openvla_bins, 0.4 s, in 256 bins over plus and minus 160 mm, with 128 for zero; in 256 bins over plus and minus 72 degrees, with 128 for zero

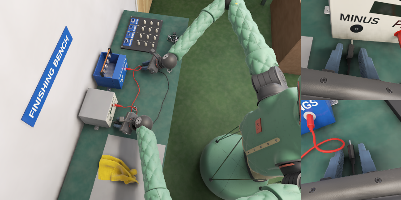R -43 -214 1403, -72 3 69, 35 -85 40, 30. L -182 125 1244, -73 3 69, 35 -85 40, 32. Base. Camera 1187, -2 -43 -90

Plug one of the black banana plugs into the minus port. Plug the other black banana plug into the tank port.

128 128 128 128 128 128 0 128 128 128 128 128 128 0 128 128 128
